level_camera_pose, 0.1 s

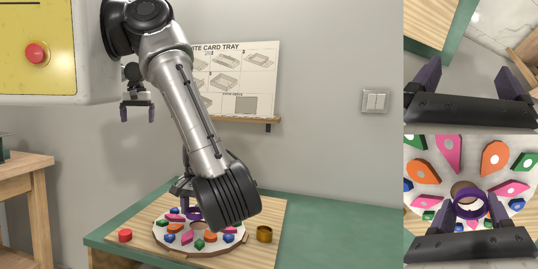R -15 369 757, 0 100 -1, -93 0 37, 57. L -242 124 1010, 0 100 0, -100 0 6, 94. Base. Camera 1290, 0 18 98, 100 -1 0
R496592439500600499407500537057 L439531503500600500400500506094 B500500500

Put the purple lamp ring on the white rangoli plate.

R499596438500600500407500537047
